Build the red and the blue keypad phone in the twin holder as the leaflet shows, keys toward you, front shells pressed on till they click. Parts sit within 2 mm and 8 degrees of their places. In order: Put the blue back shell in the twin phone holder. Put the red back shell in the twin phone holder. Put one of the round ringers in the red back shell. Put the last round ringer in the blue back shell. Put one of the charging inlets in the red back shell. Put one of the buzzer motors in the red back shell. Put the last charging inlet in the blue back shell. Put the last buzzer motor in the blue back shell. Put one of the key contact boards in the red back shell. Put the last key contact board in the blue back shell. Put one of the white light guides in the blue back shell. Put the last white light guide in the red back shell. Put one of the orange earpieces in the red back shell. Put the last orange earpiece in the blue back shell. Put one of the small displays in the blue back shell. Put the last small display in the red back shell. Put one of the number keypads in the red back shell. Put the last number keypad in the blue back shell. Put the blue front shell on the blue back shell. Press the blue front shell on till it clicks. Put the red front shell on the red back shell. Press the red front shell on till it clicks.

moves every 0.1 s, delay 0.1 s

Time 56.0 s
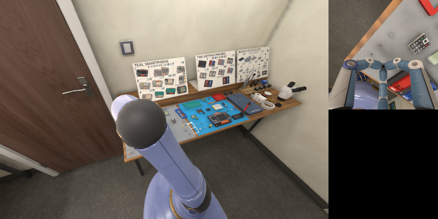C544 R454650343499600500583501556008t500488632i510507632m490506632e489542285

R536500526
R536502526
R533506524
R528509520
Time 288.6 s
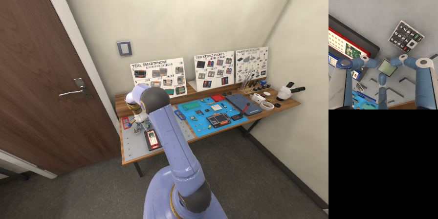C544 R467657369525596490468518593032t500478631i523511632m478511631e493557319

R501495500502500507500
R501496500502500507500
R501497500503500507500
R500497500503500506500
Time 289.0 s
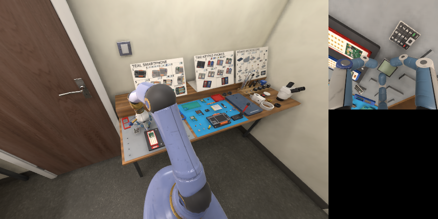C544 R467656369515599494467511594032t500478631i523511632m478511631e497552316

R500497500503500506500
R501497500502500507500
R501497499502500507500
R501497499502500506500
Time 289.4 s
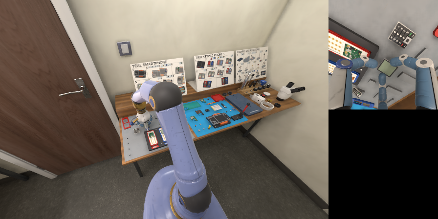C544 R467655369506600497466505594032t500478631i523511632m478511631e501549314

R500498499502500505500
hold
R501499500501500501500
hold
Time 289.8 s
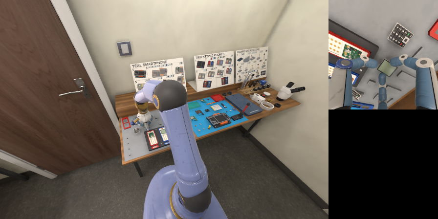C544 R467654369501600500466500594032t500478631i523511632m478511631e504547312

hold
hold
R501493498499500500500
R503486494497500499500
R508487487494499498500
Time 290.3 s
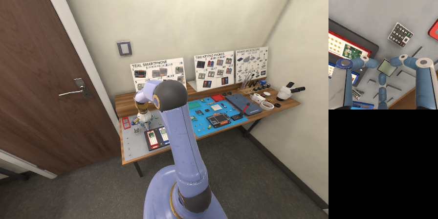C544 R467654369500600500466500594032t500478631i523511632m478511631e504546311

R513494480491499497500
R516499476489499496500
R516500475488499496500
R515504476488499496500
